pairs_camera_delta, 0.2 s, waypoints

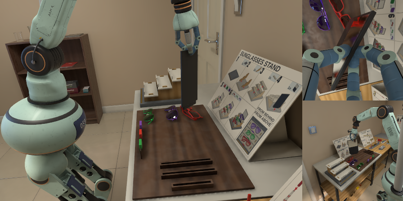R 150 -188 827, 25 83 49, 78 13 -61, 0, tips 0 -11 146, 6 4 145, -4 4 146. Base. Camera 473, -9 -91 -40

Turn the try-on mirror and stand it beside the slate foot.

position x=+9 y=-23 z=+51 rotation rx=-0.7 ry=-7.1 rz=-2.5 grip=+38 thumb thumb_x=+0 thumb_y=+29 thumb_z=-21 index index_x=-33 index_y=-19 index_z=-33 middle middle_x=+32 middle_y=-21 middle_z=-36 | base forward=+0 left=+0 turn_left=+0.0
